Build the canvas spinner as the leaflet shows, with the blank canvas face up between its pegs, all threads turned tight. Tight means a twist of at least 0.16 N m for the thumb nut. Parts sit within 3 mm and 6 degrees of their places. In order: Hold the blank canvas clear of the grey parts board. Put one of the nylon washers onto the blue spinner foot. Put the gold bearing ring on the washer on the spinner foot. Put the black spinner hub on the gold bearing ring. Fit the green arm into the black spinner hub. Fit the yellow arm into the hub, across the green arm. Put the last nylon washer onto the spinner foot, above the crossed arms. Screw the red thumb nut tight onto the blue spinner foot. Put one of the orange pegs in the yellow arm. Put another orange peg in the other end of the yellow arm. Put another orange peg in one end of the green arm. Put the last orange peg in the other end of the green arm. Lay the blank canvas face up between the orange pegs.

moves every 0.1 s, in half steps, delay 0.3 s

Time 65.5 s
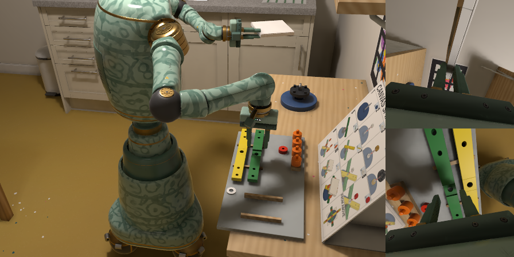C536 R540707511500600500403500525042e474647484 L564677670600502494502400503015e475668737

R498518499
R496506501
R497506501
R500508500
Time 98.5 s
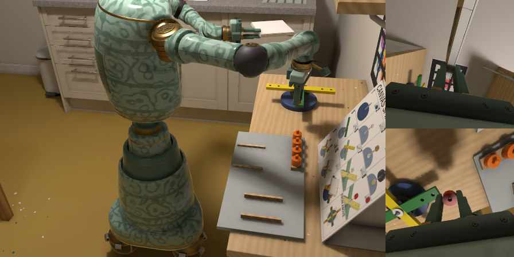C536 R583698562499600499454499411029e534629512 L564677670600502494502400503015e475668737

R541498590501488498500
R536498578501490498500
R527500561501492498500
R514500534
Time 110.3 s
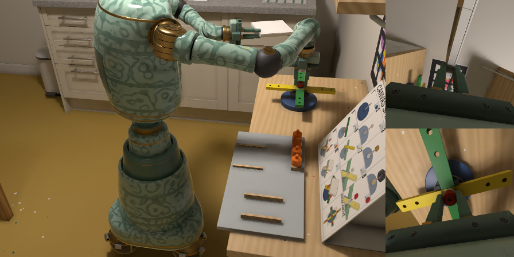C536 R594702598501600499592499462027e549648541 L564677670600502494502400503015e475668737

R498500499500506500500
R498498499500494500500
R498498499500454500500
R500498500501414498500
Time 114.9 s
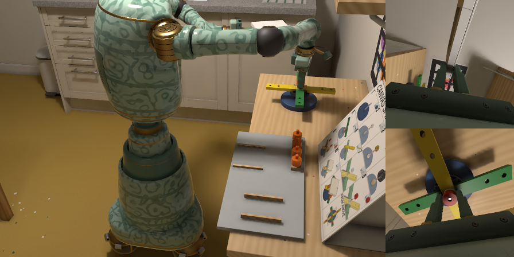C536 R594702597500600500461500408029e550631543 L564677670600502494502400503015e475668737

R499500502500612500500
R499500502500612500500
R499500502500612500500
R501500503500612500500
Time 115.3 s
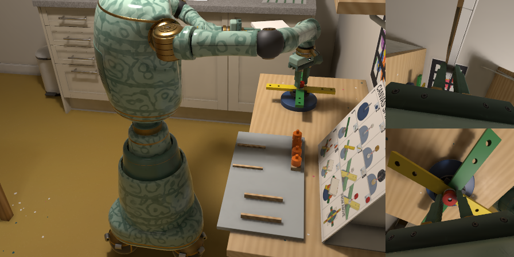C536 R594702597500600500416500445029e550632542 L564677670600502494502400503015e475668737

R502500501500612500500
R502500501502612501500
R502500501502612501500
R502500501500614500500
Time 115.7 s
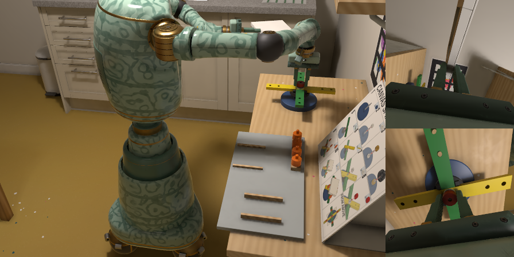C536 R593702597500600499405500532029e550635542 L564677670600502494502400503015e475668737

R504500501500614500500
R504500501502612501500
R504500499500612500500
R504500499500614500500
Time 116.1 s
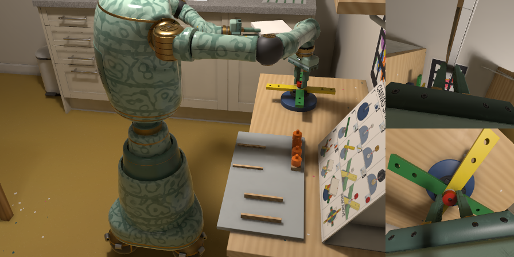C536 R593702597500600499457501590029e550637541 L564677670600502494502400503015e475668737

R504500499501612498500
R503500499500614500500e498524499
R503500497500614500500
R503500497500612500500
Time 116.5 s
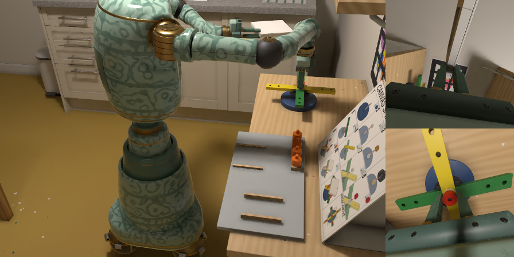C536 R593703597499600500535501594029e550640541 L564677670600502494502400503015e475668737

R503500497500612500500
R501500496500612500500
R501500496500614500500
R501500496499612502500
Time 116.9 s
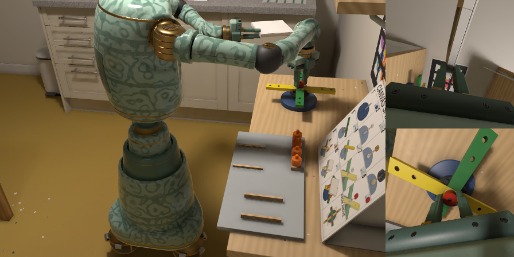C536 R594703598500600500592500539029e549645541 L564677670600502494502400503015e475668737

R499500496499614502500
R499500497499606502510
R499500497499568502508
R498500499500520500500
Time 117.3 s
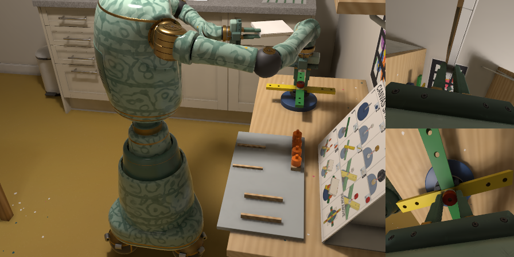C536 R594703598500600500592500461029e549648541 L564677670600502494502400503015e475668737

R498498499500460500500
R498498499500414500500
R500498500500390500500
R500500500500388500500
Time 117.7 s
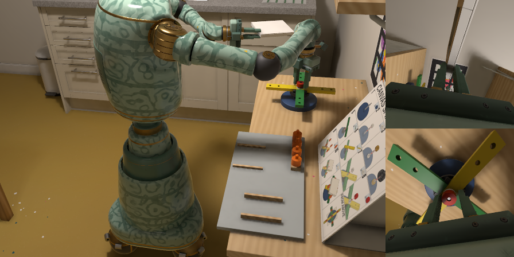C536 R594703597500600500562500422037e548651542 L564677670600502494502400503015e475668737

R500498500500388500500
R498498499501388498500
R498498499503388499500
R498498499500390500500
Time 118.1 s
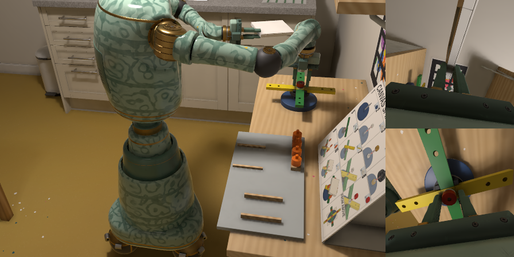C536 R594703597500600499598500480037e549647541 L564677670600502494502400503015e475668737

R500498500500388500500
R500498500501388498500
R498500499501388498500
R498498499500388500500
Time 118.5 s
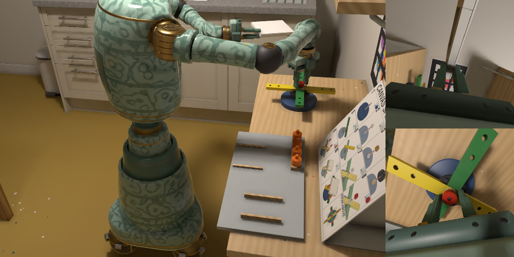C536 R594703597500600500583500556037e549643541 L564677670600502494502400503015e475668737

R500498500500388500500
R500498500500388500500
R498500499501386498500
R498498499501386498500
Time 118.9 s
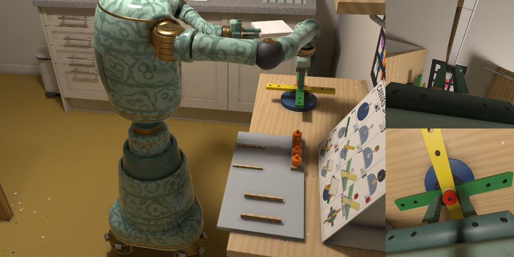C536 R594703597500600500516500599037e550640541 L564677670600502494502400503015e475668737

R500498500500388500500
R500498500500388500500
R500498500500388500500
R498498499500388500500
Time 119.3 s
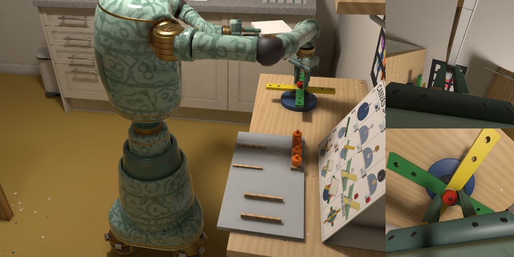C536 R594703597500600500440500580037e550637541 L564677670600502494502400503015e475668737

R498498499500388500500
R498500499500388500500
R500498500501388498500
R500498500501386498500
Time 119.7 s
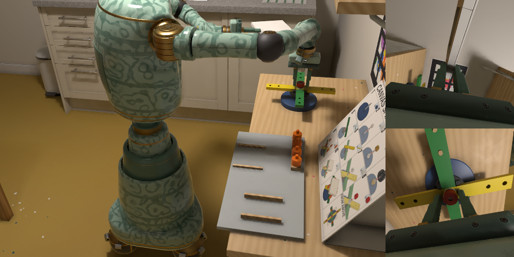C536 R594703597500600500401500512037e550634542 L564677670600502494502400503015e475668737

R498498499500388500500
R498500499500396500500
R500498500500432500500
R500500500500474500500
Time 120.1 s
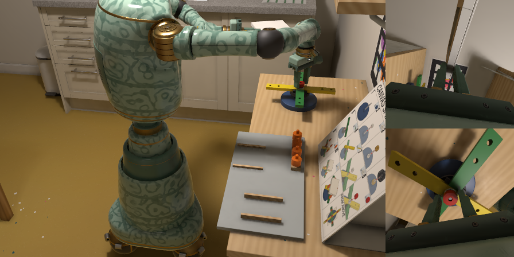C536 R594703597501600500422500437037e550632542 L564677670600502494502400503015e475668737

R500498500
R498500499500500500481
hold
hold
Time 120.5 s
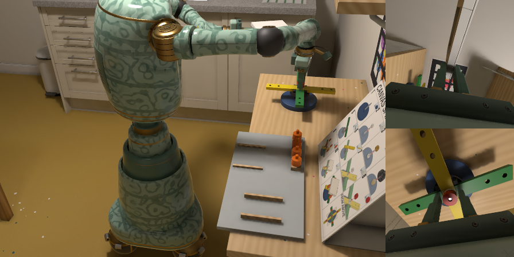C536 R594703597500600500463500407037e550631543 L564677670600502494502400503015e475668737

hold
R500498500500508500500
R498498499500546500500
R498498499500578500500
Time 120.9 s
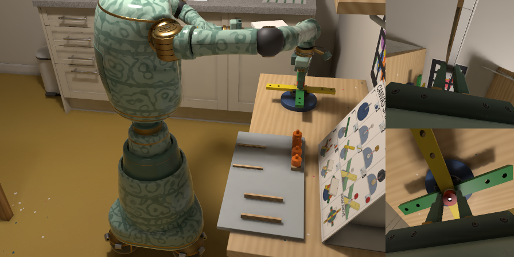C536 R594703597500600500463500407028e550631542 L564677670600502494502400503015e475668737

R500498500500562500500
hold
R500498500500504500500
hold
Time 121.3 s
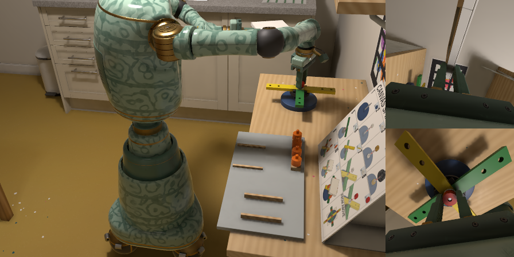C536 R594703597500600500433500426028e550631542 L564677670600502494502400503015e475668737

R500498500500508500500
R500498500500544500500
R500498500499586502500
R500498500501608503500
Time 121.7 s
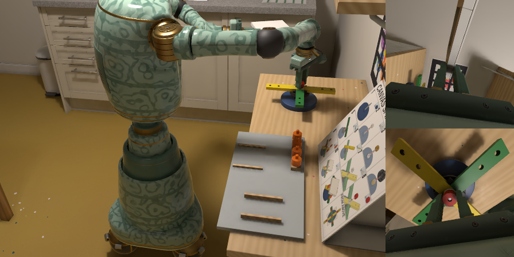C536 R594703597500600500429500430028e550632542 L564677670600502494502400503015e475668737

R499500502500612500500
R499498502500612500500
R502498501500612500500
R502498501500612500500
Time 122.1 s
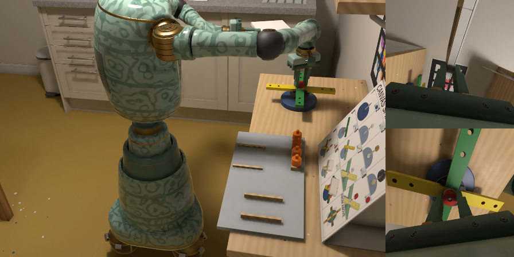C536 R594703597500600500404500473027e550633542 L564677670600502494502400503015e475668737

R502498501500612500500
R502500501500612500500
R502500501500614500500
R502500501500614500500
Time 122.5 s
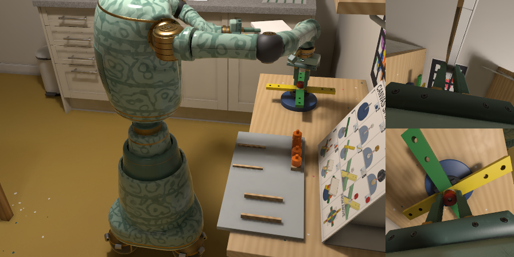C536 R593703597500600500419500558027e550635541 L564677670600502494502400503015e475668737

R504500501500612500500
R503500499500614500500
R503500499500612500500
R503500499500614500500
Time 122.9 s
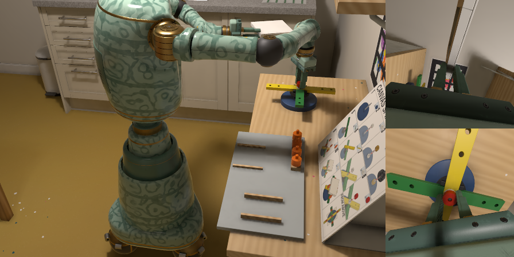C536 R593703597500600500486500599027e550638541 L564677670600502494502400503015e475668737

R503500499500612500500e499524502
R503500499499614502500
R503500499499614502500
R503500497499612502500
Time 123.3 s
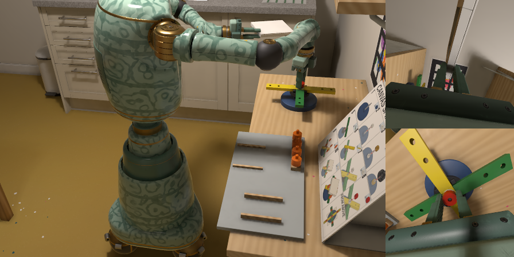C536 R593703597500600500561500579027e550641541 L564677670600502494502400503015e475668737

R501500496499614502500
R501500496499614502500
R501500498499614502500
R501500498499614502500
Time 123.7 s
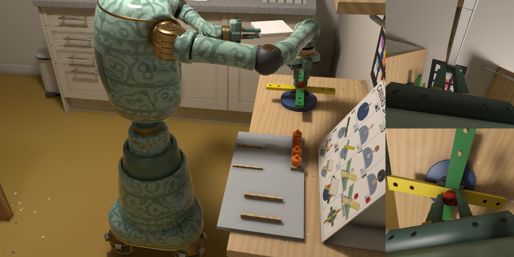C536 R594703598500600500599500511027e549645541 L564677670600502494502400503015e475668737

R499500497501604503510
R499500497502568501500
R499500497500528500500
hold
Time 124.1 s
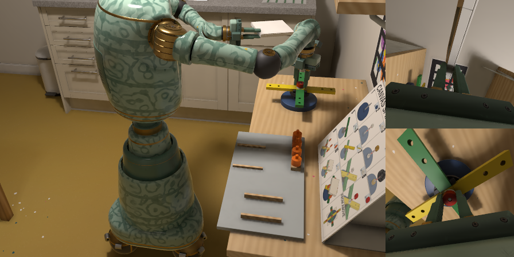C536 R594703598500600499576499435027e549649542 L564677670600502494502400503015e475668737

R497500501499492502500
R498500499500454500500
R498498499500414500500
R500496500501392498500
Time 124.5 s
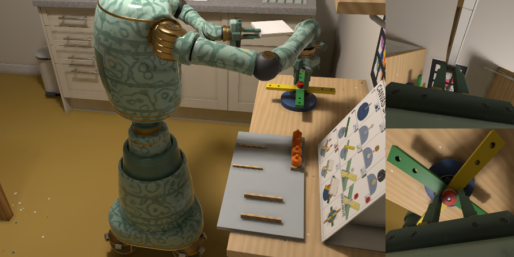C536 R594703597500600500561499421037e548651541 L564677670600502494502400503015e475668737

R500498500500388500500
R500498500500386500500
R498498499500388500500
R498500499502388501500
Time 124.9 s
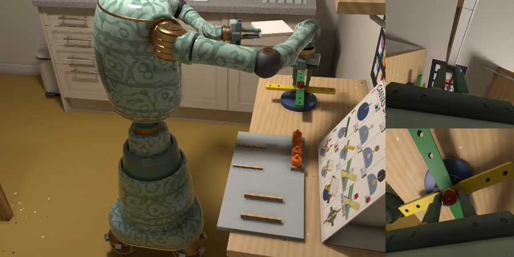C536 R594703597500600500592500460037e549648541 L564677670600502494502400503015e475668737

R498498499503388499500
R500498500501388498500
R500498500501388498500
R500500500500388500500
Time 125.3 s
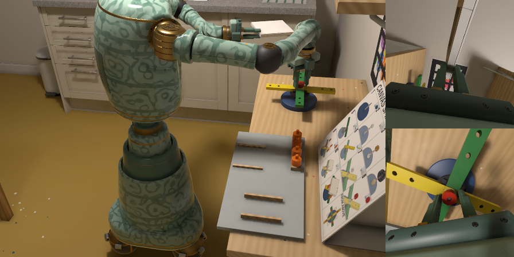C536 R594703597499600500588501548037e549644541 L564677670600502494502400503015e475668737

R498498499500388500500
R498498499501388498500
R498498499501388498500
R498500499500388500500
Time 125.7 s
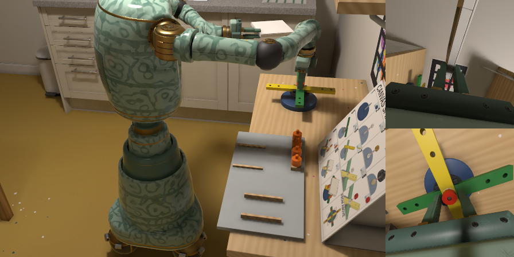C536 R594703597500600500526500597037e550641541 L564677670600502494502400503015e475668737

R500498500500386500500
R500498500501388498500
R500498500501388498500
R498498499500388500500
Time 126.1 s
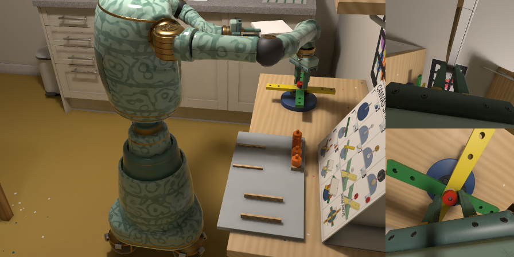C536 R594703597500600500448500586037e550638541 L564677670600502494502400503015e475668737

R500498500500388500500
R500498500500388500500
R498500499500388500500
R498498499500388500500
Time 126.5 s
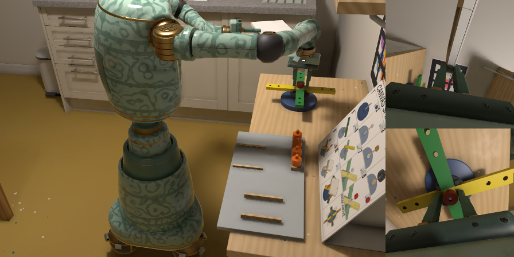C536 R594703597500600500402500522037e550635542 L564677670600502494502400503015e475668737

R498498499500388500500
R500498500500388500500
R500498500501394498500
R498498499500432500500
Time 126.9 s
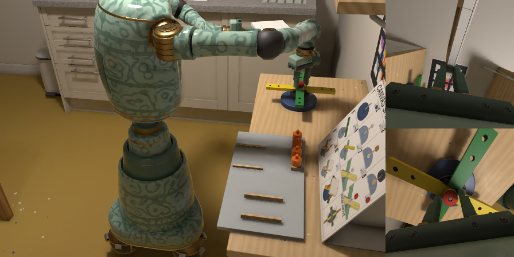C536 R594703597500600500416500445037e550633542 L564677670600502494502400503015e475668737

R498500499500474500500
hold
R500500500500500500481
hold
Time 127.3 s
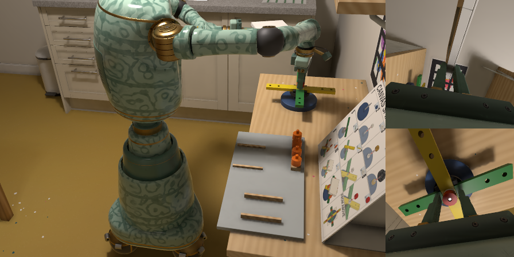C536 R594703597500600500461500408037e550631543 L564677670600502494502400503015e475668737

hold
hold
R498498499500508500500
R498498499500546500500
R498498499500588500500
